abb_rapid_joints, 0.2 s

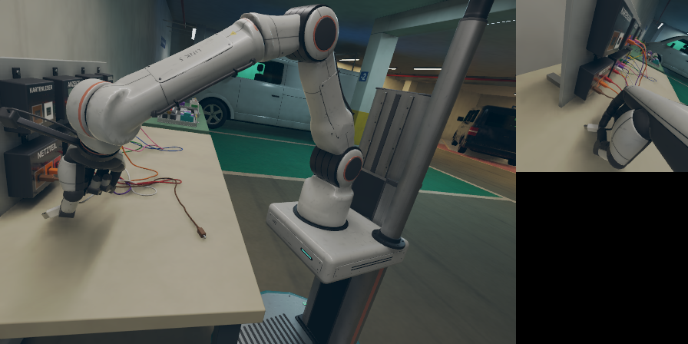R joints -6 31 93 153 -73 -28, 705 -82 883, 23 -5 -97, -9 -100 3, 0, tips 24 53 155, 26 77 157, 9 62 90, -14 59 81, -31 59 73. Torso joints 448. Base. Camera 647 534 1210, -50 -80 -31, -86 47 18
MoveAbsJ [-6.5,30.8,92.7,152.7,-73.0,-28.3], vmax, fine, tool0;
g_MoveTo 0.0;
Set_thumb [23.5,53.1,154.6];
Set_index [26.2,76.7,156.9];
Set_middle [9.3,62.1,90.2];
Set_ring [-14.4,58.8,80.9];
Set_little [-30.8,59.1,73.0];
Set_torso [447.6];
Set_base [0.0,0.0,0.0];

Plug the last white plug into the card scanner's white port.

MoveAbsJ [-6.5,30.9,92.7,152.7,-73.0,-28.4], vmax, fine, tool0;
Set_thumb [26.7,73.1,144.6];
Set_index [30.1,58.5,145.5];
Set_middle [9.3,63.5,89.4];
Set_ring [-14.3,60.7,79.5];
Set_little [-30.3,59.2,72.5];
